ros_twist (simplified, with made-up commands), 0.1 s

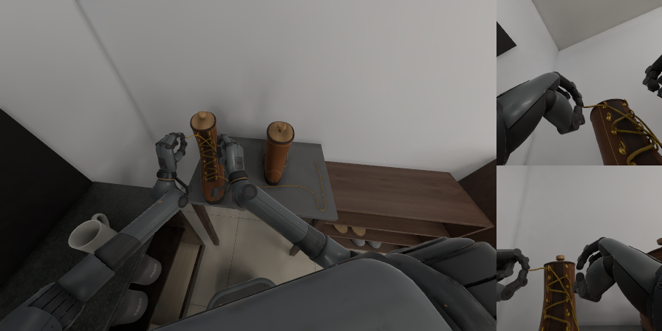R 586 -35 217, 90 39 -19, 37 -45 81, 0, tips 18 36 106, 25 57 108, 6 44 74, -13 40 65. L 642 82 241, 79 -60 15, 3 -21 -98, 0, tips 17 -40 108, 24 -51 110, 6 -45 65, -13 -42 58. Base. Camera 125 -21 629, 62 -17 -76, -27 -96 0

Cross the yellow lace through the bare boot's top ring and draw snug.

right_twist: {linear: {x: 0.020, y: -0.006, z: -0.022}, angular: {x: 0.62, y: 0.34, z: 0.08}}
right_gripper: {position: 0.000}
right_thumb: {thumb_x: 0.000, thumb_y: -0.016, thumb_z: 0.007}
right_index: {index_x: 0.000, index_y: 0.011, index_z: 0.007}
right_middle: {middle_x: 0.000, middle_y: 0.000, middle_z: 0.024}
right_ring: {ring_x: 0.000, ring_y: 0.000, ring_z: 0.020}
left_twist: {linear: {x: 0.000, y: 0.000, z: 0.000}, angular: {x: 0.00, y: 0.00, z: 0.00}}
left_gripper: {position: 0.000}
left_thumb: {thumb_x: 0.000, thumb_y: 0.000, thumb_z: 0.000}
left_index: {index_x: 0.000, index_y: 0.000, index_z: 0.000}
left_middle: {middle_x: 0.000, middle_y: 0.000, middle_z: 0.000}
left_ring: {ring_x: 0.000, ring_y: 0.000, ring_z: 0.000}
cmd_vel: {linear: {x: 0.000, y: 0.000}, angular: {z: 0.00}}
